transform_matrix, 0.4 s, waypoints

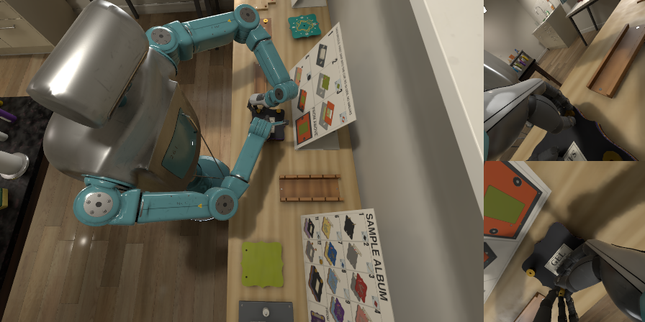R 399 239 881, -5 92 -40, 2 -40 -92, 5, tips 16 37 125, 21 57 125, 4 57 125. L 353 289 863, 0 0 -100, 99 -15 0, 11, tips 16 -33 124, 25 -59 126, 6 -59 125. Base. Camera 439 -230 1718, -12 30 -95, 98 20 -6
right matrix: 0.999 0.021 -0.046 0.399 0.051 -0.396 0.917 0.239 0.001 -0.918 -0.396 0.881; gripper: 0.005; thumb: 0.016 0.037 0.125; index: 0.021 0.057 0.125; middle: 0.004 0.057 0.125
left matrix: 0.145 0.989 0.003 0.353 0.989 -0.145 -0.004 0.289 -0.004 0.003 -1.000 0.863; gripper: 0.011; thumb: 0.016 -0.033 0.124; index: 0.025 -0.059 0.126; middle: 0.006 -0.059 0.125
base: 0.000 0.000 0.000

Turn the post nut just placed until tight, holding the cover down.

right matrix: 0.999 0.025 -0.047 0.399 0.054 -0.374 0.926 0.239 0.006 -0.927 -0.375 0.868; gripper: 0.013; thumb: 0.014 0.036 0.125; middle: 0.004 0.072 0.128
left matrix: 0.503 0.864 0.001 0.354 0.864 -0.503 0.011 0.290 0.010 -0.004 -1.000 0.863; gripper: 0.013; thumb: 0.016 -0.032 0.124; index: 0.025 -0.060 0.126; middle: 0.006 -0.060 0.125
